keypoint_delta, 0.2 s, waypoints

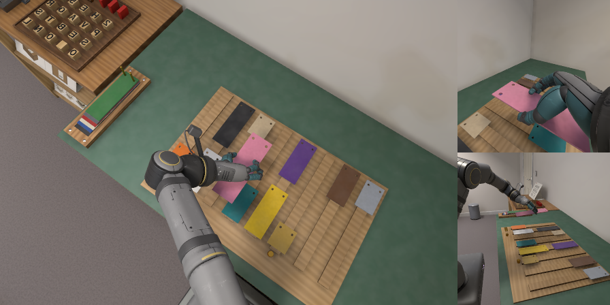R 66 656 220, 39 74 55, 88 -11 -47, 47, tips 13 7 104, 18 60 105, 3 73 106. Base. Camera 1702, 4 94 34, 100 -4 0

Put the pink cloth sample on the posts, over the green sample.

R455523534512500492486503505t500508500i500500500m500493499 B500500500
